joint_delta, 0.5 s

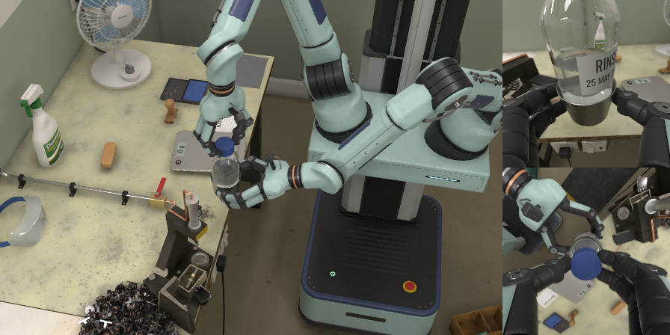R joints -6 -6 -20 109 -48 86 14, 401 -444 302, 0 0 -100, 67 -74 0, 34, tips 0 -31 176, 15 25 176, -15 26 176. L joints -41 61 8 105 117 41 -91, 399 -438 150, 0 -94 -34, -100 -1 1, 65, tips 0 46 176, 15 -44 178, -15 -40 178. Torso joints 451. Camera 1532 -130 1476, -66 -14 -73, -20 98 -1

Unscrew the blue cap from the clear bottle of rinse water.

R483497485507499495028485t500531488i500474490m500476492 L500498500502498501499485t500463489i500531493m500530492
